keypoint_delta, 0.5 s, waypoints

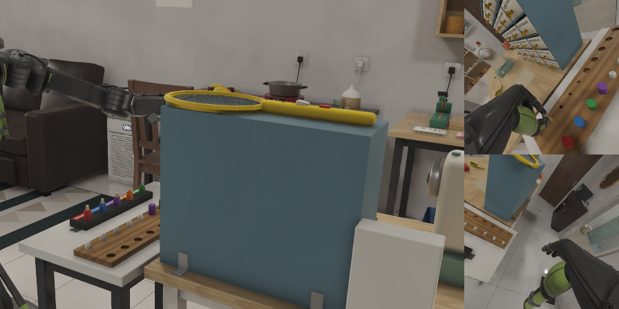R -496 250 1003, 0 100 0, 81 0 -59, 96, tips 15 -12 123, 21 106 124, 4 106 125, -13 107 122, -28 104 102. L -84 454 1339, 2 100 -3, -64 4 76, 0, tips 15 -36 124, 16 -55 125, 7 -44 68, -10 -41 61, -21 -40 55. Base. Camera 538, 1 27 96, 100 -4 0

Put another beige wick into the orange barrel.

R499500500501500501501499500 L394479496497499503503499497t501494498i501506498m500500499r500499498l500499499 B500500500
